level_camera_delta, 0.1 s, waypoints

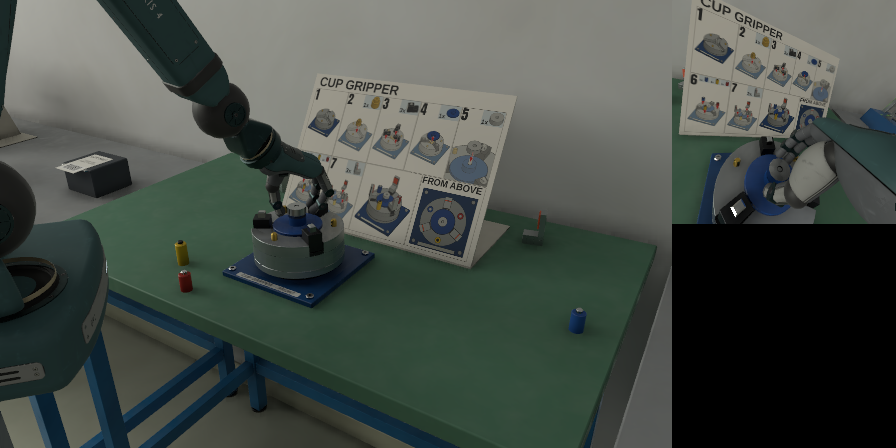R -76 388 878, -9 95 29, 95 0 32, 38, tips 14 20 124, 23 73 126, 6 74 125. Base. Camera 505, -1 43 90, 100 3 0

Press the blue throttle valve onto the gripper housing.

R500490500500500500501t500500500i500501500m500501500 B500500500
